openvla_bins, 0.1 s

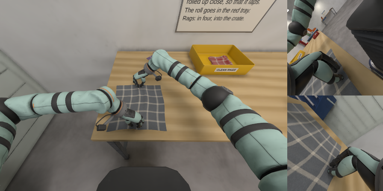R -27 -59 621, -3 62 79, -100 -6 1, 5, tips 12 27 105, 18 44 106, 3 45 106. L -36 135 471, 2 61 79, -100 -3 5, 14, tips 12 -22 105, 18 -49 105, 4 -47 105. Base. Head 0 42. Camera 468, 0 -61 -79

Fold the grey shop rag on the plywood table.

128 128 128 128 128 128 0 128 129 128 128 128 128 128 127 128 128 128 128 128 128 128 12 128 127 128 128 129 128 128 130 128 128 128 128 128 128
